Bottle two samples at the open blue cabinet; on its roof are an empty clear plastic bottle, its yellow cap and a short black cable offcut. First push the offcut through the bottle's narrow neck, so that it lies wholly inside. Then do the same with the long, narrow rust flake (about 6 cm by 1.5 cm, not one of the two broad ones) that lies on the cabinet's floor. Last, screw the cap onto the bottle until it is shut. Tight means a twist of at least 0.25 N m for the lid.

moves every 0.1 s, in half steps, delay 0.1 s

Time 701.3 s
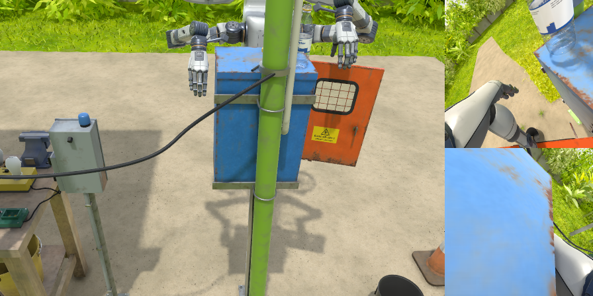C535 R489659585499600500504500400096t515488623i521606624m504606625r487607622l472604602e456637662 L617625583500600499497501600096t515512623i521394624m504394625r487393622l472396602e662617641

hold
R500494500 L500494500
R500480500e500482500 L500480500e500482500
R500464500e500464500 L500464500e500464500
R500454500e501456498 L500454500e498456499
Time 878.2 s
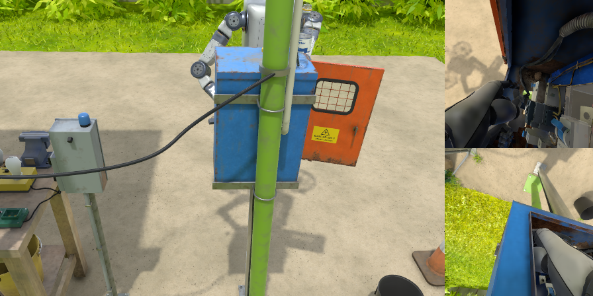C535 R513738573476508403522598503000t533578594i529610621m506541564r490537559l478537554e485674660 L547710579485570430433441456000t533422594i529390621m506460564r490463559l478462555e594650626

R504496508503498505500m499500499
R503498502502498504500i499500500
R503498500i499499501
Ri499498501
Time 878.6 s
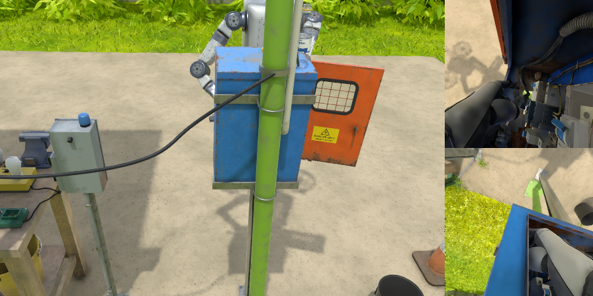C535 R513737575477509403518598505000t533578594i529612620m505541563r490537559l478537554e484674659 L547710579485570430433441456000t533422594i529390621m506460564r490463559l478462555e594650626

hold
hold
R499496502491496498500
R498494503485490496500
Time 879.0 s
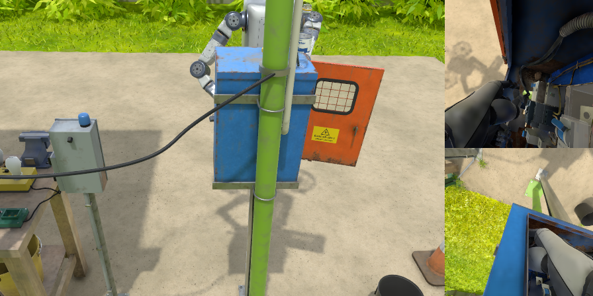C535 R513737575478507403518598503000t533578594i529610621m505541563r490537559l478537554e484674660 L547710579485570430433441456000t533422594i529390621m506460564r490463559l478462555e594650626

R498496503484488495500
R496500502484490495500
R497504500484496495500
R498504499484500495500
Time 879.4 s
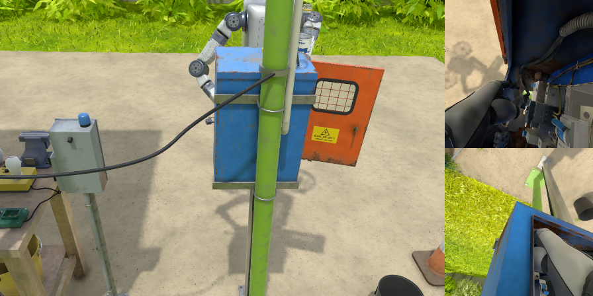C535 R513736575484494401523597491000t533578594i529610621m505541563r490537559l478537554e483675665 L547710579485570430433441456000t533422594i529390621m506460564r490463559l478462555e594650626

R497504498484502495500
R497504498487502495500
R497504495490498497500m500500501
R497504490491496498500
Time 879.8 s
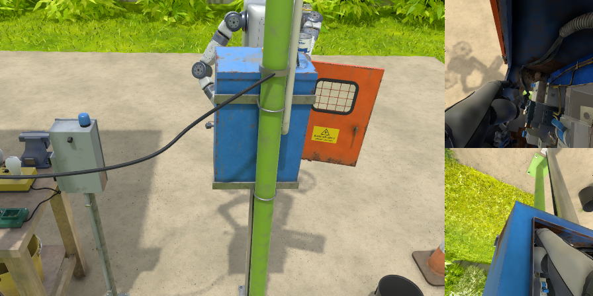C535 R513736574484486402526595482000t533578594i529610621m505540563r490537559l478537554e487678667 L547710580485570430433441456000t533422594i529390621m506460564r490463559l478462555e594650626

R496504489
R496504489498498499500
R496502492498500499500
hold
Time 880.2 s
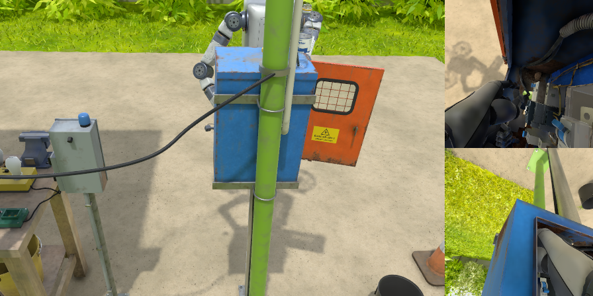C535 R514736573485484402528594481000t533578594i529610621m505540563r490537559l478537554e488678667 L547710580485570430433441456000t533422594i529390621m506460564r490463559l478462555e594650626

Rm500500502
hold
R494500495502500501500m500501502
R493500492507500501500
R493498487513500500500
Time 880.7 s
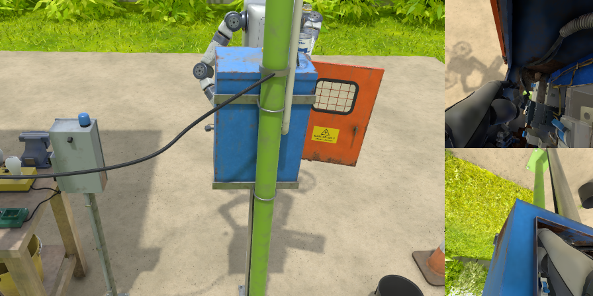C535 R513736573485486402529594482000t533578594i529610621m505540564r490537559l478537554e487678666 L547710580485570430433441456000t533422594i529390621m506460564r490463559l478462555e594650626

R492496484516500500500
R492494484516500500500
R494498488513500500500
R496500492509498502500m500500499
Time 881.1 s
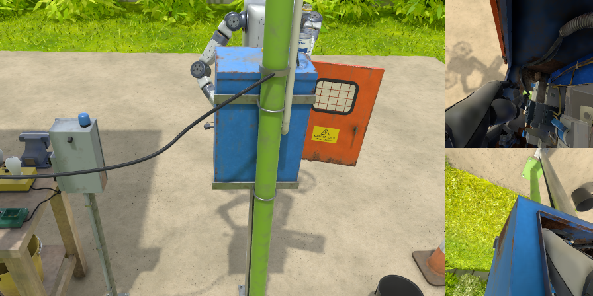C535 R512736570484498401530595493000t533578594i529610621m505541565r490537559l478537554e484674662 L547710579485570430433441456000t533422594i529390621m506460564r490463559l478462555e594650626

R498502496504498501500
R498504496503500500500
R498504496
R498504499
